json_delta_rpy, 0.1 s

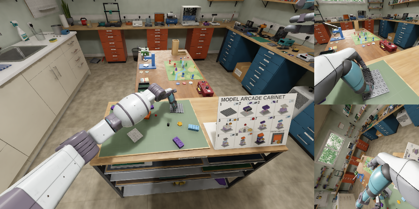R 520 -417 616, 72 69 -12, 61 -70 -38, 119, tips 21 -14 152, 30 130 154, 6 130 155. L 801 -179 53, -4 -48 -88, -99 11 -1, 37, tips 22 -18 153, 22 -95 155, 9 -56 78. Camera 140 -6 670, 72 -5 -69, -7 -100 0

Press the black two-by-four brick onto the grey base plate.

{"left": {"position": {"x": 0.3, "y": 0.6, "z": -2.0}, "rotation": {"roll": 0.3, "pitch": 0.0, "yaw": -0.3}, "grip": 0.18}}
